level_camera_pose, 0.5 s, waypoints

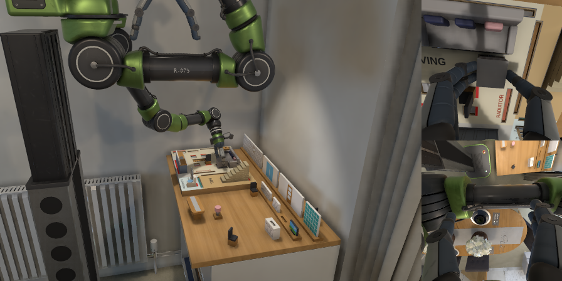R -107 46 795, 0 100 0, 97 0 23, 126, tips 0 -75 146, 12 74 147, -12 74 147. L 63 717 1514, 17 98 4, 22 0 -97, 45, tips 0 31 145, 12 -31 147, -12 -31 147. Base. Camera 1636, 0 37 93, 100 -1 0
R473512449500600500597500523126t500500500i500500500m500500500 L516679628517598504522500403045t500500500i500500500m500500500 B500500500

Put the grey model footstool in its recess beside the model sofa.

L515683629518598505522500403030t500487497i500511498m500512498
